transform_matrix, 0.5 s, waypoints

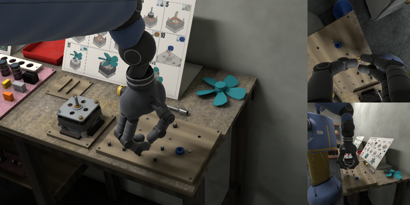R 784 -151 48, -1 0 -100, -88 -47 1, 1, tips 0 -13 159, 15 12 161, -15 9 159. Camera 787 -917 766, 2 79 -62, 99 -9 -7
matrix: 0.472 -0.881 -0.007 0.784 -0.881 -0.472 -0.001 -0.151 -0.003 0.006 -1.000 0.048; gripper: 0.001; thumb: 0.000 -0.013 0.159; index: 0.015 0.012 0.161; middle: -0.015 0.009 0.159

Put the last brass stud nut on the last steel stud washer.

matrix: 0.860 -0.509 -0.011 0.714 -0.510 -0.860 -0.009 -0.110 -0.004 0.013 -1.000 0.073; gripper: 0.000; thumb: 0.000 -0.010 0.158; index: 0.015 0.009 0.159; middle: -0.015 0.008 0.159
